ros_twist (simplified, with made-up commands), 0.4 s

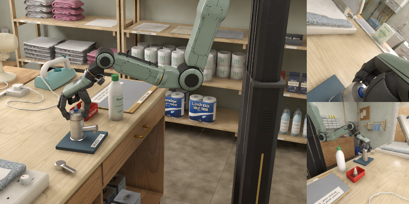R 627 88 121, 1 -2 -100, 100 7 0, 46, tips 19 20 149, 31 86 149, 7 86 148, -14 52 67. Camera 305 1645 850, 1 -92 -40, -100 -1 1

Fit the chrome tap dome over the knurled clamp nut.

twist: {linear: {x: 0.004, y: 0.000, z: 0.001}, angular: {x: 0.00, y: -0.03, z: 0.00}}
gripper: {position: 0.044}
thumb: {thumb_x: -0.014, thumb_y: -0.132, thumb_z: 0.046}
index: {index_x: 0.008, index_y: 0.063, index_z: 0.019}
middle: {middle_x: 0.001, middle_y: 0.059, middle_z: 0.020}
ring: {ring_x: 0.000, ring_y: 0.000, ring_z: 0.000}
